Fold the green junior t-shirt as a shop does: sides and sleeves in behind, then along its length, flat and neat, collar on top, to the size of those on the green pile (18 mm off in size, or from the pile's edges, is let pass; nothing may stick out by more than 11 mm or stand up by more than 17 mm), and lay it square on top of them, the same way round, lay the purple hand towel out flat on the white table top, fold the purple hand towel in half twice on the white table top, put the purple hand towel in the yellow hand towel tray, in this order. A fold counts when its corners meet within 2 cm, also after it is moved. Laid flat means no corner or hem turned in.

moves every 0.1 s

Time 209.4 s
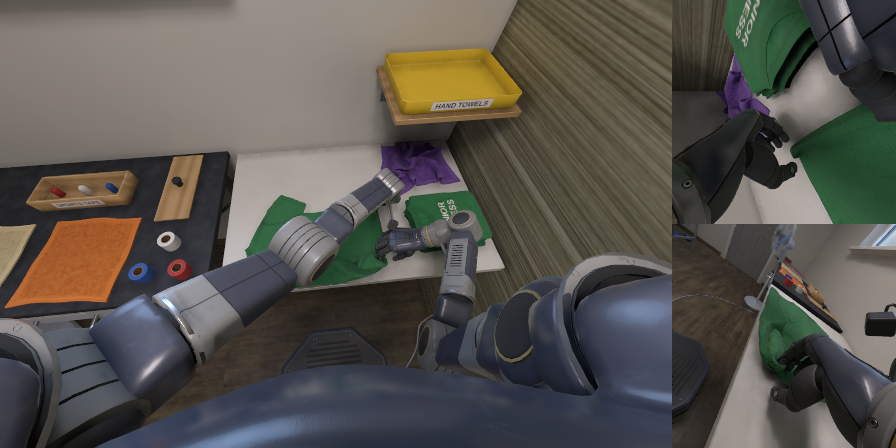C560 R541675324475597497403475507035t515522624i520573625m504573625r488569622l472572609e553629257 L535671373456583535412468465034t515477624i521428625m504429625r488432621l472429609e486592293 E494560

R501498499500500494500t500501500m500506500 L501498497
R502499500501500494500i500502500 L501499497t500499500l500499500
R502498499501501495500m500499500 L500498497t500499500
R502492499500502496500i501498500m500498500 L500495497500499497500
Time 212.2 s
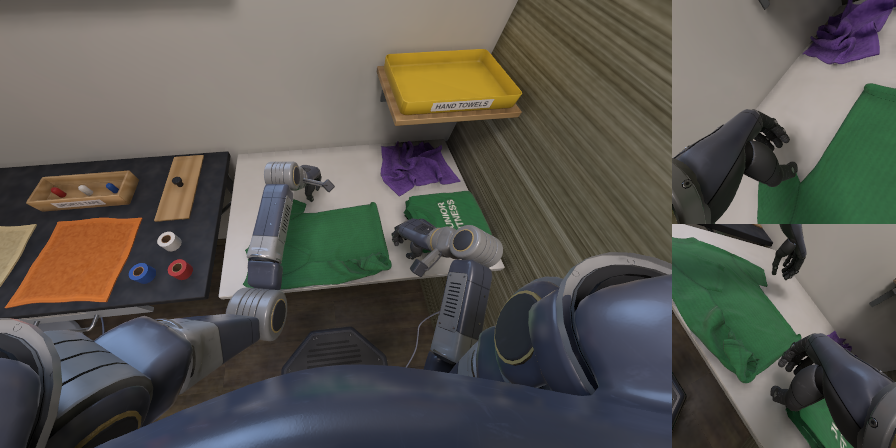C560 R547654322500600500450500587031t515524624i521570625m504570625r487571622l472572609e541626232 L480657374502600501475502403031t515476624i521430625m504430625r487430621l473428609e462621273 E494560

R497498497500511500500 L466503504500488500500e499501500
R497498497500511500500 L467504504500488500500
R497498497500510500500 L468505505500489500500
R497498497500510500500 L470505505500490501500
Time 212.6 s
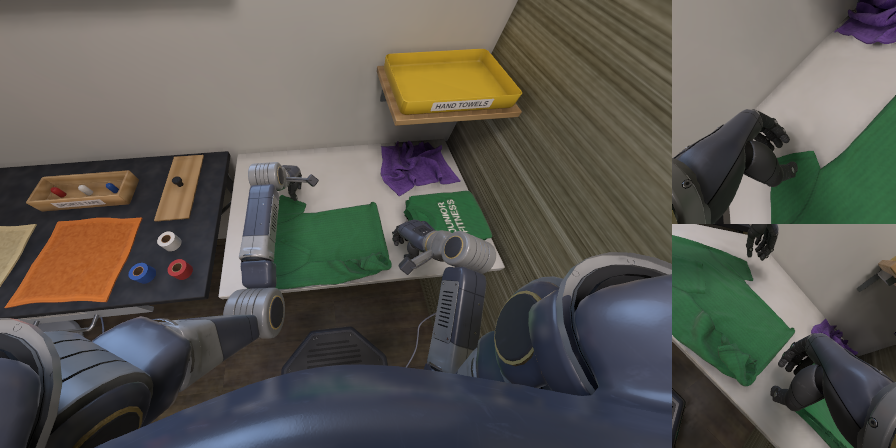C559 R546653321500600500465500594031t515524624i521570625m504570625r487571622l472572609e540624227 L465659376502600501492501400031t515476624i521430625m504430625r487430621l473428609e461621273 E494560

R497499497500509500500 L472505505500490501500
R497499498500508500500 L474505504500491500500
R497499498501507500500e494496494 L476505504501492500500
R498499498501507500500 L478504504501492500500
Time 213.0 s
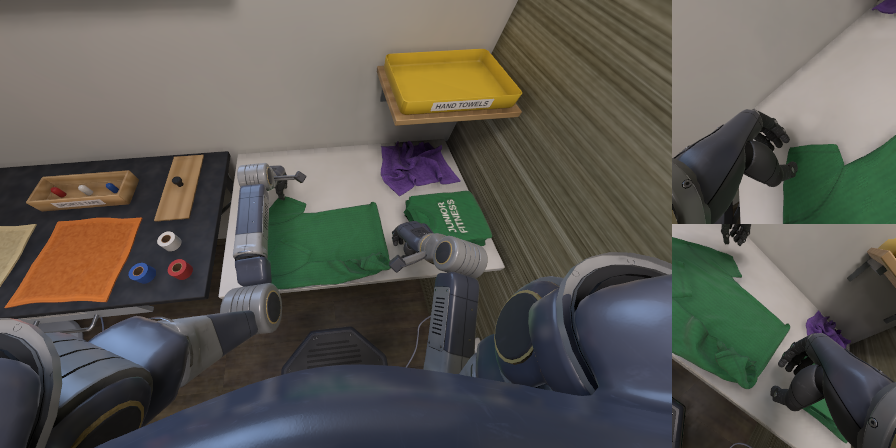C559 R545653321500600500477500597031t515524624i521570625m504570625r487571622l472572609e538622224 L454662379502600502506502400031t515476624i521430625m504430625r487430621l473428609e460621275 E494560

R498500498500506500500 L482504502500493500500
R499500498500503500500 L489502501
hold
hold
